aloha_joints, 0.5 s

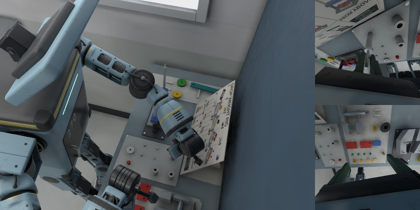R joints 83 62 -76 132 86 -95 68, 320 -260 254, 0 0 -100, 0 -100 0, 110. L joints 83 -12 -104 36 91 -101 -1, 463 25 117, -30 36 -88, -77 -64 0, 16. Torso joints 519. Base. Camera 432 -503 1182, -5 58 -81, 100 9 1
[1.455, -0.212, -1.815, 0.624, 1.583, -1.757, -0.012, 0.15, 1.444, 1.087, -1.329, 2.297, 1.499, -1.662, 1.193, 1.00, 0.519, 0.000, 0.000, 0.000]

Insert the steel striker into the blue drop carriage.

[1.481, -0.188, -1.797, 0.679, 1.591, -1.780, 0.015, 0.00, 1.444, 1.087, -1.329, 2.297, 1.499, -1.662, 1.194, 1.00, 0.519, 0.000, 0.000, 0.000]
